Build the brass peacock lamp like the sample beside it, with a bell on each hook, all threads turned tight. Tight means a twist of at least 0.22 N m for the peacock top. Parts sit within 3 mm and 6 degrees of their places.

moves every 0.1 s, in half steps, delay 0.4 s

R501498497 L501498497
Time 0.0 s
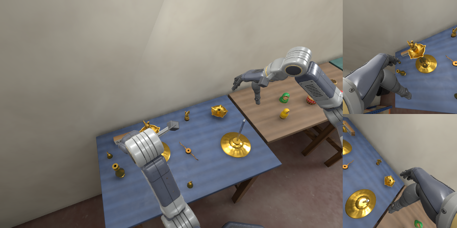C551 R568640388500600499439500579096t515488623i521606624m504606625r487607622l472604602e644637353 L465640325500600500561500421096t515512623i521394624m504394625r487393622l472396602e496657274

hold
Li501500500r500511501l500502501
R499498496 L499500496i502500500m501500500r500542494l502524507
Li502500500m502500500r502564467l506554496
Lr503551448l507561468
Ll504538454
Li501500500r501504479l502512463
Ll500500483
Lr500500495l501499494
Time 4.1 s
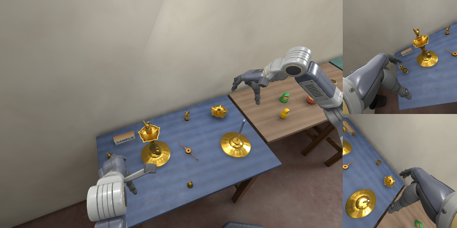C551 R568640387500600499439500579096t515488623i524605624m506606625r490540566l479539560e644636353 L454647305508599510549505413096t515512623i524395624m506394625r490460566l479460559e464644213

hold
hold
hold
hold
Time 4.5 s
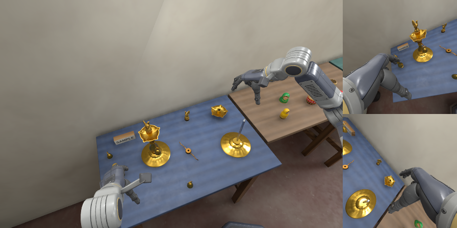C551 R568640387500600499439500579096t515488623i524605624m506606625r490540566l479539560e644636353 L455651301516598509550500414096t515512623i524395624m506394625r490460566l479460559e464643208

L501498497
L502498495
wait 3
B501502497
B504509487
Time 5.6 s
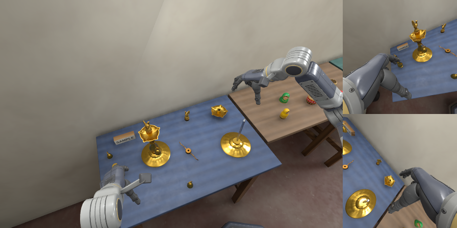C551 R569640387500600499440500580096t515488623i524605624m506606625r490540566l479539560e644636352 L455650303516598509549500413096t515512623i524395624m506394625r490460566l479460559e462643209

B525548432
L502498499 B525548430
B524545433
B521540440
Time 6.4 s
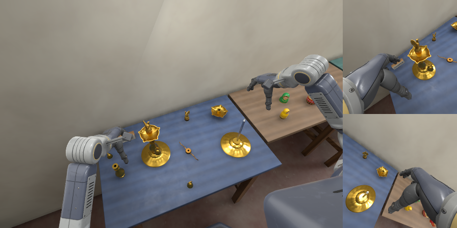C551 R581640381500600500472500596096t515488623i524605624m506606625r490540566l479539560e640637321 L445651343518598503515500401096t515512623i524395624m506394625r490460566l479460559e419643253

hold
hold
hold
hold
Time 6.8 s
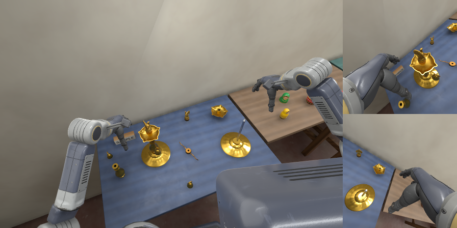C551 R584640380500600500479500598096t515488623i524605624m506606625r490540566l479539560e638637316 L445651351518598501508500400096t515512623i524395624m506394625r490460566l479460559e413643263

hold
hold
hold
R485490493500494500500t500502501i500496501m500498500 L489500487501502497500t500498501i500504501m500502500
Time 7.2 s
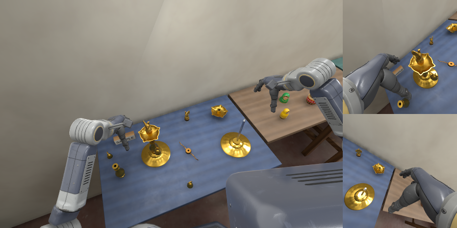C551 R585640380500600500479500598096t515488623i524605624m506606625r490540566l479539560e638637316 L446651351518598501508500400096t515512623i524395624m506394625r490460566l479460559e413643263

R467482490500484500500t500510501i500486501m500489500 L475508477501504496500t500490501i500514501m500511500
R450476486500474500500t500511501i500486501m500488500 L461528467499506492500t500489501i500515501m500512500
R439476483500466500500t500514501i500489500m500488500 L454550459500508489500t500487501i500511500m500512500
R425480480500454500500t500512500i500490500m500488500 L450570454502510487500t500488500i500511500m500512500
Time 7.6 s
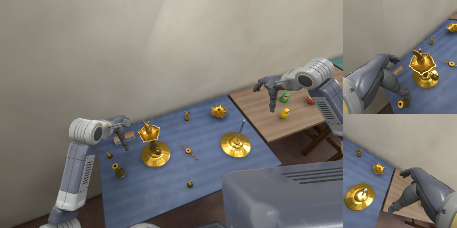C551 R582638379500600500476500597096t515489623i524603625m506605625r490540566l479539560e638636317 L444651349519598502507500400096t515511623i524397625m506395625r490460566l479460559e413644262

R415484477500446500500t500512500i500489500m500488500e470488534 L448580455501510485500t500488500i500511500m500512500e534554439
R409492475500442500500t500512500i500490500m500488500e463492534 L451576458499510485500t500488500i500510500m500512500e530542451
R407500476501442502500t500506500i500499500m500498500l500500499e458498536 L460564463499508490500t500496500i500505500m500505500e524532466
R407510476501440502500t501520497i499492499m500491498r500500497l500500498 L469546473500506494500t500497500i500503500m500505500e518520479
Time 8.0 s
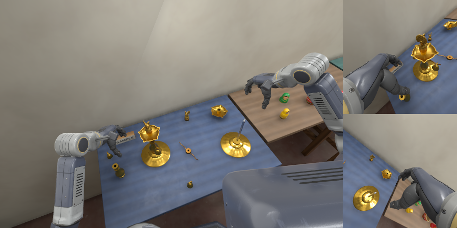C551 R568634376500600499448501586067t515506625i524586626m506588625r490540566l479539560e633633323 L434663341528596500501500400066t515495625i524415626m506412625r490460566l479460559e417654250

R407518476500440500500t500499500i500499500m500499500r500500499l500500499 L478528480501504496500t500497500
R409528475500440500500t501515497i499489498m500489498r500500499l500500499 L490512489
R413536475501442502500t499493501i501502500m500501501r500500501l500500501 L498502494t500497500i500502500m500502500
R420544477501442502500r500500501 Lt500488498i499507499m500507498r500500497l500500498
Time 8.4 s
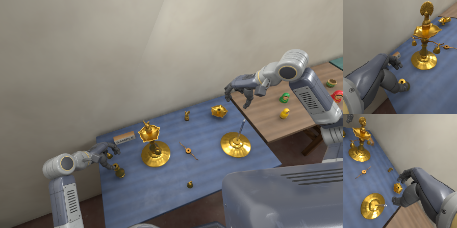C551 R550634371500600500420500559049t515517624i523580626m506581625r490540566l479539559e624632330 L426675334535594499496500400052t515488625i524422626m506420625r490460566l479460559e423661242

R425552480501440502500 Lt500499500i500499500m501500500r500500499l500501500
R432562481500440500500 Li500498500
R436572482500440500500e445520511 Lr500500501
R446578485501440502500e448518508 Lm500499500l500500501
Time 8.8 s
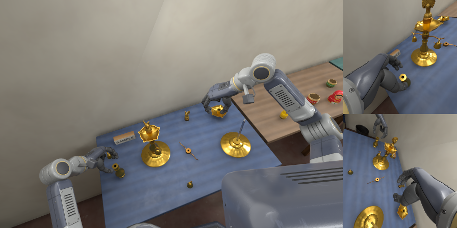C551 R528643366500600500401500513045t515517624i524577625m506578625r490540566l479539559e611636336 L425677333536593499495500400038t515479624i523427625m506426624r490460565l479460558e424662241

R453584487501440502500
R463588490501440502500
R471592491501440502500
R478592493503442501500
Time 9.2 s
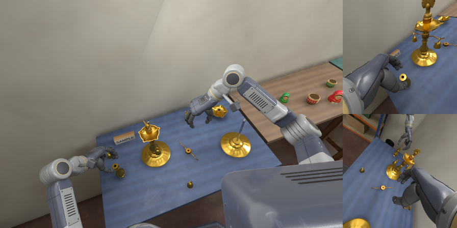C551 R516657363500600500404500473048t515516624i524578625m506578625r490540566l479539559e599640339 L425677333536593498495500400045t515483625i524423625m507423625r490460566l479461559e424662241

R485588493502446499500
R492578496502452499500
R497566497501462502500e458496502
R499554498501474502500
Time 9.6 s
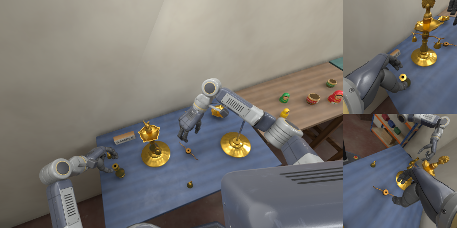C551 R508680361500600500428500430048t515516624i524578625m506578625r490540566l479539559e586644339 L425677333536593498495500400045t515484625i524423625m507423625r490460566l479461560e424662241

R500542500503486501500
R501524497502494499500
R503506497500498500500
hold
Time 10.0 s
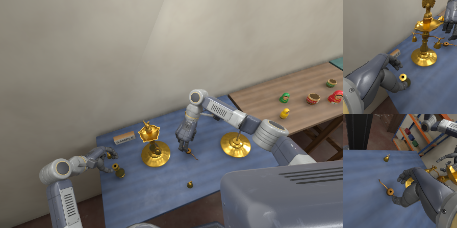C551 R506694360500600500448500414048t515516624i524578625m506578625r490540566l479539559e577645339 L425677333536593498495500400045t515484625i524423625m507423625r490460566l479461560e424662241

hold
R502498499
hold
hold
L504498499
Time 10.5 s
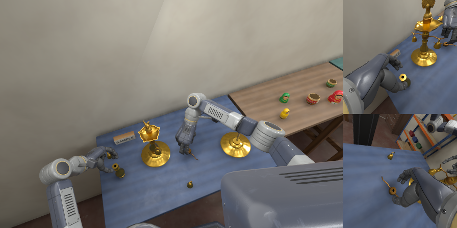C551 R507696361500600500450500414048t515516624i524578625m506578625r490540566l479539559e576645338 L425677333536593499495500400045t515484625i524423625m507423625r490460566l479461560e424662241

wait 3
R501518497 L502518499
R501538497 L500538500498500501500
R501544497 L499544498
R504536499 L501536497
R504522499 L503520497
L504504499
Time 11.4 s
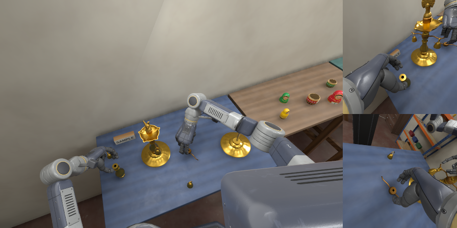C551 R506699360500600500450500414048t515516624i524578625m506578625r490540566l479539559e575647337 L425680333536593498495500400045t515484625i524423625m507423625r490460566l479461560e425664241

hold
hold
hold
hold
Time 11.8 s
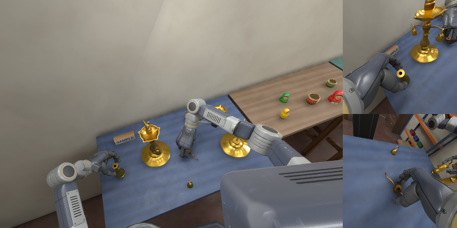C551 R506706360500600500450500414048t515516624i524578625m506578625r490540566l479539559e574648336 L425686333536593498495499400045t515484625i524423625m507423625r490460566l479461560e427666240

R503496497
hold
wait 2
Rt500506500i500495500m500495500 Lt500494500i500505500m500505500
hold
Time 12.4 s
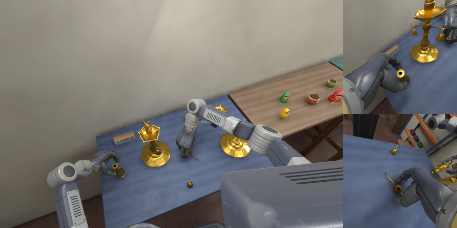C551 R507705360500600500450500414048t515516624i524578625m506578625r490540566l479539559e574648337 L425686333536593498495499400045t515484625i524423625m507423625r490460566l479461560e427666240

Ri500495500m500495500 Li500505500m500505500
Rt500505500i500495500m500495500 Lt500495500i500505500m500505500
Ri500496500m500495500 Lt500496500i500505500m500505500
Rt500504500i500495500m500495500 Lt500495500i500505500m500505500
Rt500504500i500495500m500495500 Lt500495500i500506500m500505500
Rt500505500i500495500m500495500 Lt500495500i500505500m500505500
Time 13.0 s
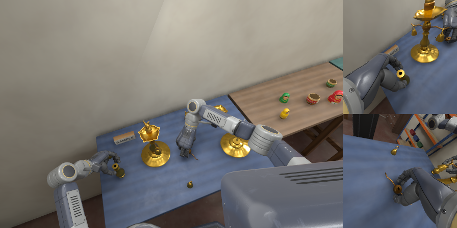C551 R507705360500600500450500414037t515521624i524573625m506573625r490540566l479539559e574648337 L425686333536593498495499400034t515478625i524429625m507428625r490460566l479461560e427666240

Rt500505500i500495500m500495500 Lt500495500i500506500m500505500
Rt500501500i499500500m500499500 Lt500495500i500506500m500505500
Rt501512497i499496499m500495498r500500499l500500499 Lt500499500i500501500m500501500
Rt502523492i498491497m500490495r500500497l501500497 Lt501488497i499505498m499505498r500500499l500500499
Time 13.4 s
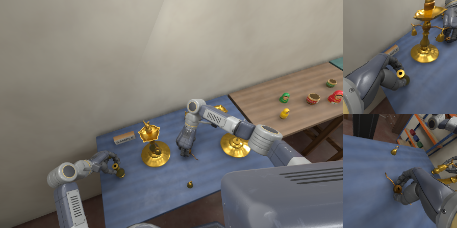C551 R507705360500600500450500414026t515526625i524567625m506567625r490540566l479539559e574648337 L425686333536593498495499400022t515472625i524435626m507434625r490460566l479461560e427666240

Rt503531488i498486495m500486493 Lt502477492i498510496m499510495r500500497l500500497
Rt503528489i498486495r500500497 Lt503470487i497515494m499514493l501500497
R503488497t502528489i498485495m499484493r500500497l501500498 L503488497t503472488r500500497
R502470495m499484494l501500498 L505470496t502472488i497516494m500515494r500500497l501499497
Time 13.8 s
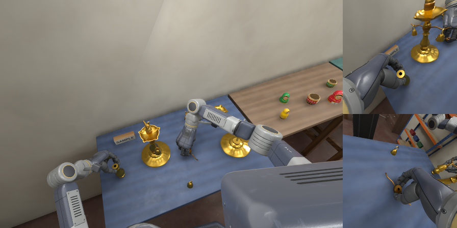C551 R507705360500600500450500414022t515528624i524565625m506566626r490540565l479539558e574648337 L425686333536593498495500400017t515469625i524438626m506437626r490460566l479461560e427666240

R502450480501508502500r500500497l500500498 L525450493e487484498
R501434453501518502500r500500497l500500498 L556436485r500500497e491488493
R505424430500528500500e563518493 L584432479502502499500r500500497l500500498e496496495
R514418419500538500500r500501498l500501498e569520486 L599434480e497498503
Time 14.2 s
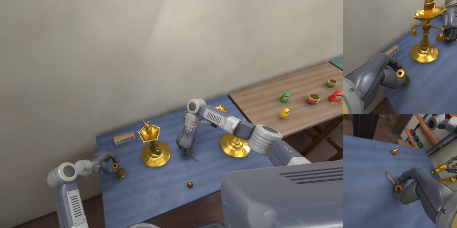C551 R506703360500600500450500414021t515529624i524565625m505565625r490540561l479539555e575648337 L425684333536593497495499400013t516466624i524439625m506437625r490460562l479461556e427666240

R525416415498544501500e571524479 L605436486500502500500r499499498l500500498e491492516
R539416418498546501500e569522474 L610438493e483486531
R556422425498546501500r499501499l500501499e570520471 L611442497499502498500e478480546
R572428432498546501500 L611444501499502498500r500499499l500499499e473472561
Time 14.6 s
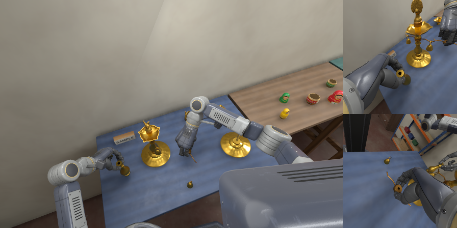C551 R507689350500600501436501423021t515529624i524565625m505565625r490539559l479539553e589652335 L438673330536593498494500400013t515467624i524440625m506437625r491460559l479460554e426664239

R586436442498546501500 L612446505500502500500e472462578
R599446457499544498500r500501499l500501499 L613446509500502500500e476454595
R611456472497544499500 L615448513499502498500t504473488m499516492r500499499l500499499e486448611
R617464484498546501500 L614452517499502498500e498442621
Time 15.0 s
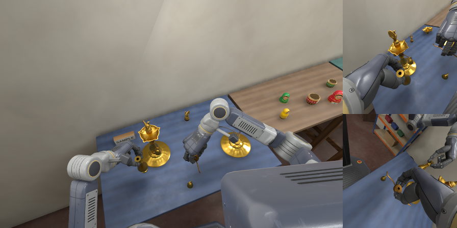C551 R517672333499600501414500449021t515529624i524565625m505565625r490541557l478541552e605656328 L462661329535593497493500400013t515467624i524440625m506437625r490459558l479460552e421660248

R618472499499546498500t501528489r500502499e589498420 L615454519e514438631
R618480511499546498500e595482414 L614456522e532436629
R619486524497544499500e583480405 L613456526502502499500e548434625
R618490533497544499500e559488407 L612458530e564438615
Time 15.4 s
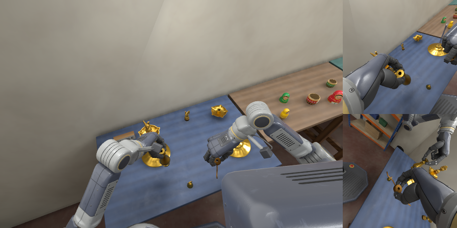C551 R538661325499600501402499481021t515529624i524565625m505565626r490542556l478542551e622660314 L486650332535594496491499400013t515467624i524440625m506438625r490458557l478459551e418649272

R613494545499544498500e550480414 L614462534499502498500e578442602
R606498554499544498500e537480432 L611466537499502498500e586446587
R600500562499544498500e521488457 L609468540e590452574
R594502573502546499500e510494475 L607470545502502499500e593456560
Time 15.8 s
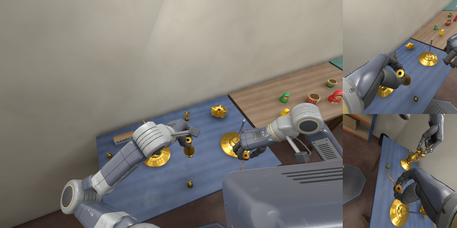C551 R564657329499600500401499516021t515529624i524564625m505565626r490543556l478542551e639657294 L511641337535594496489499401013t516467624i524440625m505438625r490458556l478458551e429634299

R583504575502542499500e506492494 L605474552e593462548
R568504572499534498500e507488508 L601478558502502499500e594466539
R549502561501524497500e507486514 L593484560t502473488m500515493r500499499e588474528
R530500544502514499500 L581490561502502499500e583480520
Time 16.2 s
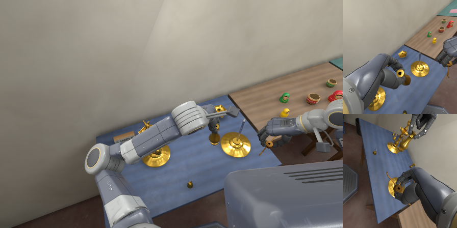C551 R587657342499600500412500548021t515529624i524564625m505565626r490543556l478542551e645655283 L536634346535594494488498401013t516467624i524440625m505438625r490458556l478458551e448623316

R516500526502506499500 L561494553e561486510
L539496539e544488506
L519496523
L503498508
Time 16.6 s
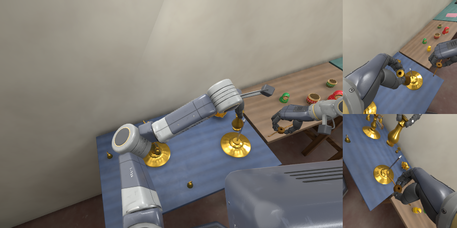C551 R602659358499600500426500568021t515529624i524564625m505565626r490543556l478542551e646652285 L560631361534594494486498401013t515467624i524440625m505438625r490457556l478458551e468617323

hold
hold
Rt501527490m500484493
hold
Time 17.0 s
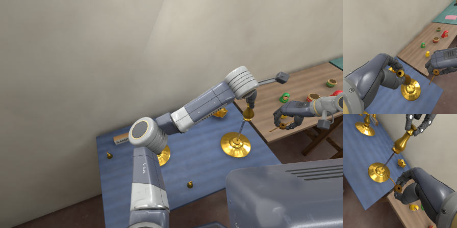C551 R603659360500600500427500568021t515529624i524564625m505565626r490543556l478542551e646652285 L566631367535594494486499401013t515467624i524440625m505438625r490457555l478458551e475615324

L497496497
R496498495 L494496496
hold
R497496497
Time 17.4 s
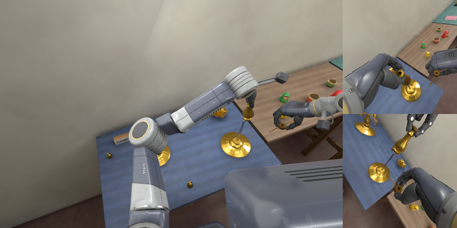C551 R603659360500600500427500568021t515529624i524564625m506565626r490543556l478542551e646652285 L566631368535594494486499401013t515467624i524440625m505438625r490457555l478458551e475615324

hold
hold
L493502498
L491508499
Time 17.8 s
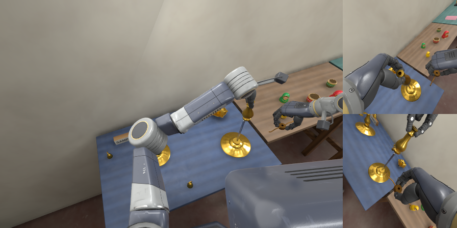C551 R602659359500600500427500568021t514529624i524564625m506565626r490543556l478542551e646652285 L566631368535594494486499401013t515467624i524440625m505438625r490457555l478458551e474615323

L493514498
L497516497
L501522496503500501500
L504526492504500505500
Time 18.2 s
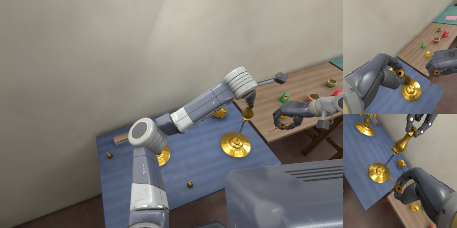C551 R602659359500600500427500568021t514529624i524564625m506565626r490543556l478542551e646652285 L565633368535594494486499401013t515467624i524440625m505438625r490457555l478458551e473616323

L504530492504500505500
L504534492506500504500
L500544494e495520498
L499548496e492524496
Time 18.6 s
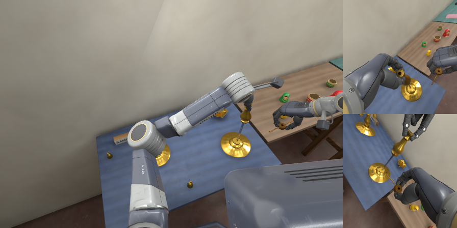C551 R602659359500600500427500568021t514529624i524564625m506565626r490543556l478542551e646652285 L565638368533594496486500401013t515467624i524440625m505438625r490457555l478458551e473619323

L497552497e494528496
L499550496500500500500e496528495
L499552496t502473489e494528494
L499552496e495528493
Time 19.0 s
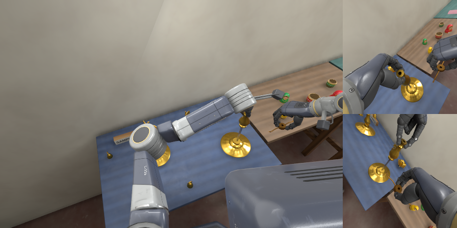C551 R602659359500600500427500568021t514529624i524564625m506565626r490543556l478542551e646652285 L566647367531595498486502401013t515467624i524440625m505438625r490457555l478458551e473624323

L497550497e500528494
L499550496e497528492
L499550496e497526492
L499548496e497524492
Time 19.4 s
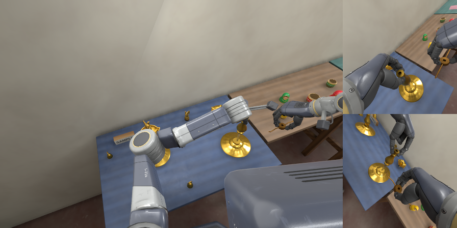C551 R602659359500600500427500568021t514529624i524564625m506565626r490543556l478542551e646652285 L566659367531595498486502401013t515467624i524440625m505438625r490457555l478458551e471630321

L499538496
L497524497
L497510497
hold
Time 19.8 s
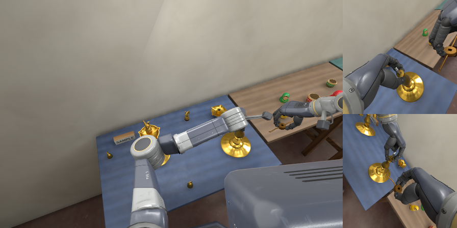C551 R602659359500600500427500568021t514529624i524564625m506565626r490543556l478542551e646652285 L566672367531595497486502401013t515467624i524440625m505438625r490457555l478458551e471636320

hold
L499500496t502479493i498512496m500512495
Lt501493498i499504499m500504499
Lt500501500i500499500m500499500
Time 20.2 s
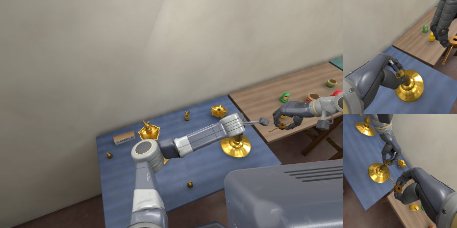C551 R602659359500600500427500568021t514529624i524564625m506565626r490543556l478542551e646652285 L566676367531595498486502401013t515467624i524440625m505438625r490457555l478458551e471638319

Lt500502500i500498500m500498500
Lt500503500i500497500m500497500
Lt500504500i500496500m500496500
Lt500512500i500487500m500488500r500502504l500501504
